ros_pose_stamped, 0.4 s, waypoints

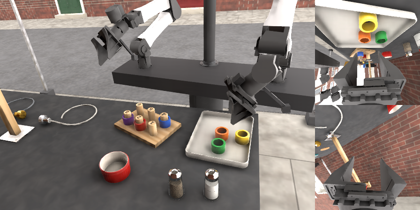R 314 -318 226, 96 -4 -29, 18 85 49, 75. L 361 202 98, 23 -65 -73, 94 33 0, 59. Camera 1015 316 544, -74 -44 -51, -46 88 -10
right_pose: {position: {x: 0.3136, y: -0.3179, z: 0.2262}, orientation: {x: 0.230, y: 0.768, z: 0.146, w: 0.580}}
right_gripper: {position: 0.0750}
left_pose: {position: {x: 0.3615, y: 0.2017, z: 0.0981}, orientation: {x: 0.537, y: 0.758, z: -0.215, w: 0.301}}
left_gripper: {position: 0.0594}

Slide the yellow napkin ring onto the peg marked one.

right_pose: {position: {x: 0.3136, y: -0.3180, z: 0.2260}, orientation: {x: 0.230, y: 0.768, z: 0.146, w: 0.579}}
left_pose: {position: {x: 0.3580, y: 0.2377, z: 0.0631}, orientation: {x: 0.560, y: 0.741, z: -0.225, w: 0.295}}
